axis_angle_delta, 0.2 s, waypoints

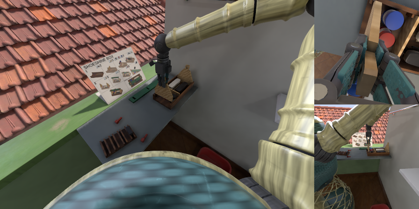R 674 -68 187, -3 -4 -100, 74 -68 0, 12. Base. Camera 128 -4 609, 66 -3 -76, -5 -100 0

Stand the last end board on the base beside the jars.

position: -0.1 0.0 -0.4; rotation: 1.00 -0.02 0.00 0.5; gripper: 0.7
base: 0.0 0.0 0.0
